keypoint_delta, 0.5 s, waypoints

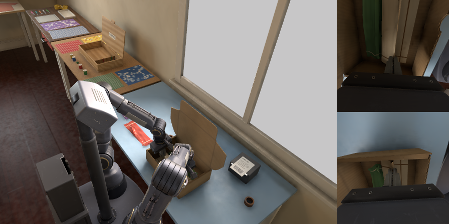R 114 1017 728, 12 99 8, -81 15 -57, 2. L 4 1017 880, 12 99 8, -80 15 -58, 2. Base. Camera 1070, 2 63 78, 100 -3 0

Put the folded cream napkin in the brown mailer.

R480519485499501500491501495 L480519485491501495499501500 B500500500
